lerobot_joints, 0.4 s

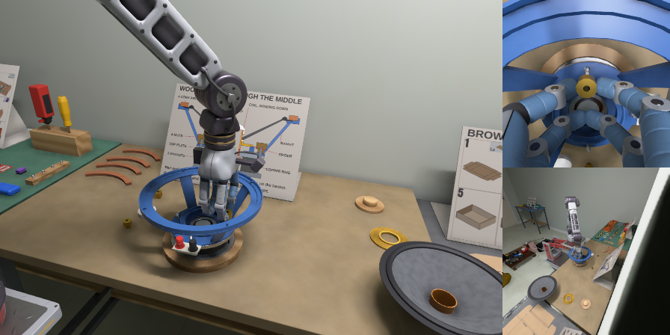R joints 46 20 116 1 44 134, 641 -336 102, 1 1 -100, -100 0 -1, 15, tips 19 -15 146, 18 16 146, -18 4 146, -18 -7 146. Torso joints 330. Base. Camera 108 -533 488, 87 21 -45, 26 -96 5
{"j1.pos": 45.5, "j2.pos": 20.1, "j3.pos": 115.7, "j4.pos": 0.8, "j5.pos": 44.4, "j6.pos": 133.8, "grip.pos": 12, "thumb_x.pos": 18.6, "thumb_y.pos": -14.7, "thumb_z.pos": 146.2, "index_x.pos": 18.4, "index_y.pos": 16.3, "index_z.pos": 146.2, "middle_x.pos": -18.4, "middle_y.pos": 4.1, "middle_z.pos": 145.8, "ring_x.pos": -18.4, "ring_y.pos": -6.7, "ring_z.pos": 145.7, "t1.pos": 330.0, "forward.pos": 0.0, "left.pos": 0.0, "turn_left.pos": 0.0}

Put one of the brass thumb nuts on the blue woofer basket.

{"j1.pos": 46.1, "j2.pos": 21.7, "j3.pos": 115.6, "j4.pos": 0.8, "j5.pos": 42.9, "j6.pos": 133.1, "grip.pos": 0, "thumb_x.pos": 18.6, "thumb_y.pos": -3.5, "thumb_z.pos": 141.5, "index_x.pos": 18.4, "index_y.pos": -0.3, "index_z.pos": 139.9, "middle_x.pos": -18.4, "middle_y.pos": -11.4, "middle_z.pos": 138.1, "ring_x.pos": -18.4, "ring_y.pos": 7.7, "ring_z.pos": 138.5, "t1.pos": 330.0, "forward.pos": 0.1, "left.pos": 0.0, "turn_left.pos": 0.0}
